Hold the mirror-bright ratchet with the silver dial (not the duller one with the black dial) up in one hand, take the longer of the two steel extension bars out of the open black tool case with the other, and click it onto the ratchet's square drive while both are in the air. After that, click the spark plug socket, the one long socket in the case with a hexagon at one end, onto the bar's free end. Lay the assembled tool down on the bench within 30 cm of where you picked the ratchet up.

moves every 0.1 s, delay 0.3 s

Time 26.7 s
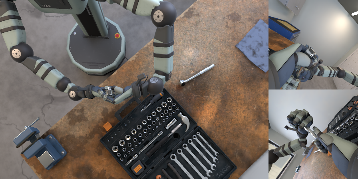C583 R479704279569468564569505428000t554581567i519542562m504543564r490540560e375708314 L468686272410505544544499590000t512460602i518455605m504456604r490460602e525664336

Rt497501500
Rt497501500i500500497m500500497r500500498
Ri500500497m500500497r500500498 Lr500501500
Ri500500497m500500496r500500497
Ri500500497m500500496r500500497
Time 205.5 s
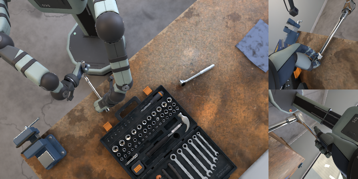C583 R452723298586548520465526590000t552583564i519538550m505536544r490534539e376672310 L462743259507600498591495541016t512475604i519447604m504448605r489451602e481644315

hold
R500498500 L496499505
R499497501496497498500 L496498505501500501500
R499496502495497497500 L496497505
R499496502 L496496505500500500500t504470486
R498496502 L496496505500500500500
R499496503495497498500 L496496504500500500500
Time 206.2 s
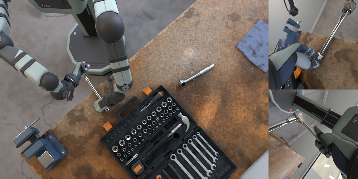C583 R452722298586548520464526590000t552583564i519538550m505536544r490534539e375671310 L462743260506600499591495542016t512475604i520447604m504448605r489451602e481643315

hold
hold
hold
hold
hold
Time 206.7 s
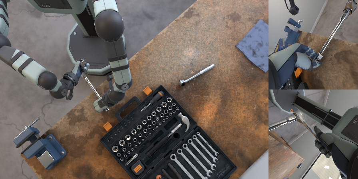C583 R452722299586547520464528589000t552583564i519538550m505535544r490534539e374671310 L461742260507600499590494543016t513476604i520447604m504448605r489451602e480642316

L497499504500499501500
L497499504500498501500
L497499504500497500500
L497499504500497500500t505469486r501505498
L496498504500498500500
L496498504501498499500
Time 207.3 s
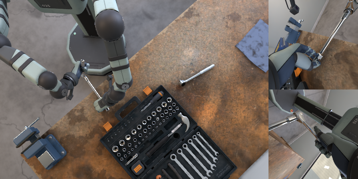C583 R452722299586547520464528589000t552583564i519538550m505535544r490534539e374671310 L462742260507600499589495546016t512476604i520447604m504448605r489451602e480642316

L496498504501500498500
L495498504500501498500
L495498504500502498500
L495498504500502497500
R500498500
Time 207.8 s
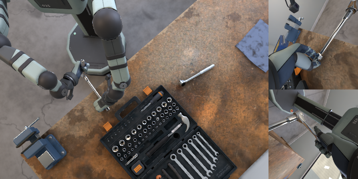C583 R452722299586547520464528589000t552583564i519538550m505535544r490534539e373671310 L462742260509600499587492549016t513476604i520448604m504448605r490451602e478640317

L496499504500501501500
L497499504500501503500
L497499504501501504500
L497499504501501504500
L496499504500501504500
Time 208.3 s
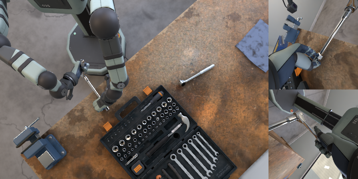C583 R452721299586547520464528589000t552583564i519538550m505535544r490534539e373671310 L461742260511599499588491547016t513476604i520448604m504448605r490451602e477640317

L496499504500501504500t506468486m499508497r501504499
L497499504500500504500
L497499504501500504500
L497499503501501504500
hold
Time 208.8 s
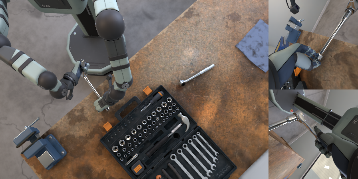C583 R452722299586547520464528589000t552583564i519538550m505535544r490534539e373671310 L462742260504600499588497547016t513476604i520448604m503448605r490451602e482642316

L496498503500501500500
L495498504500500498500
L495497504500500497500
L495497504500501497500
L495498504500501498500
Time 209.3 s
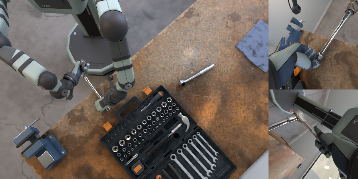C583 R452722299586547520464528589000t552583564i519538550m505535544r490534539e373671310 L462742260503600499588498547015t513476604i520448604m503449605r490451602e482643316

hold
hold
hold
Lt506468485i497518492m501507497
L496498504
hold
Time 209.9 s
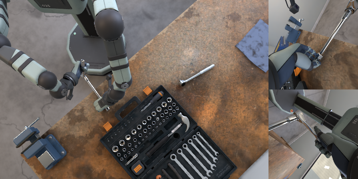C583 R452721299586547520464528589000t552583564i519538550m505535544r490534539e373671310 L462742260506600499588495547015t513476604i520448604m503449605r490451602e480641316

hold
R500498500497498498500
R499498501498498499500
R499499501499499500500
R499499502499499500500
R499499502500499500500
